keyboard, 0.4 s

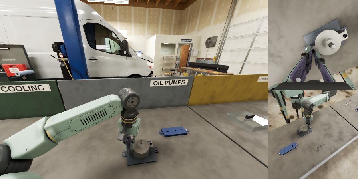R -20 395 304, 0 100 0, 94 0 -34, 8. Base. Camera 465, 0 35 94, 100 0 0

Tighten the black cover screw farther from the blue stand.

> a2 w1 e26 x8
